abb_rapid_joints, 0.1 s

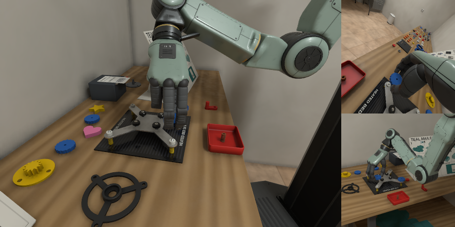R joints 13 15 99 40 -111 -77, 538 18 113, 0 0 -100, 17 99 0, 39, tips 20 26 148, 30 84 149, 8 84 150, -14 52 68. Torso joints 664. Camera 611 375 317, -16 -86 -48, -99 17 2
MoveAbsJ [13.0,15.1,99.4,40.0,-111.3,-77.1], vmax, fine, tool0;
g_MoveTo 38.8;
Set_thumb [19.7,26.1,148.2];
Set_index [30.5,84.0,149.5];
Set_middle [7.9,83.9,149.7];
Set_ring [-13.5,51.8,67.6];
Set_torso [664.0];

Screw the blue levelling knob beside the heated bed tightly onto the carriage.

MoveAbsJ [13.0,15.3,98.7,40.0,-111.4,-78.2], vmax, fine, tool0;
g_MoveTo 24.3;
Set_thumb [21.3,44.6,144.5];
Set_index [29.6,76.0,147.8];
Set_middle [7.4,74.8,146.8];
Set_ring [-13.5,51.9,67.7];
